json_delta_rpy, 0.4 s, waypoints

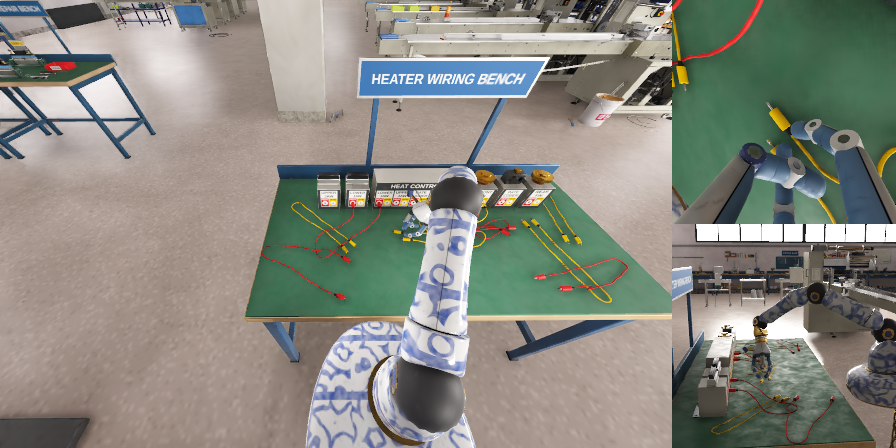R 588 -121 27, -2 46 -89, 4 -89 -46, 26, tips 0 28 102, 15 8 146, -15 9 147. Base. Head 0 49. Camera 18 151 711, 66 0 -75, 0 -100 0

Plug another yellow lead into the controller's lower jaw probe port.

{"arm": {"position": {"x": 0.0, "y": 1.6, "z": -15.9}, "thumb": {"thumb_x": 0.0, "thumb_y": -0.2, "thumb_z": -0.6}, "index": {"index_x": 0.2, "index_y": 0.0, "index_z": 0.1}, "middle": {"middle_x": -0.9, "middle_y": 0.7, "middle_z": 0.4}}, "base": {"forward": 0.2, "left": 0.0, "turn_left": 0.0}}
